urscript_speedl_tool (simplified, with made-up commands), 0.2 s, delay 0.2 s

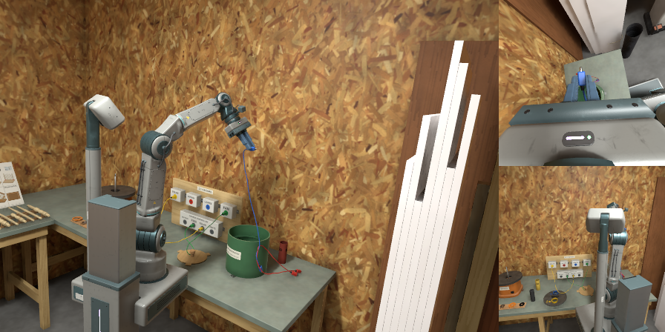R 24 245 1508, 61 77 -16, -58 30 -76, 14. Base. Camera 892, 2 22 98, 100 -8 0

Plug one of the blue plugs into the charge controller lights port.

speedl(in_tool([-0.159, 0.071, -0.020, 0.23, -0.08, -0.21]), a=5)
rq_move(255)
set_base([0.000, 0.000, 0.00])
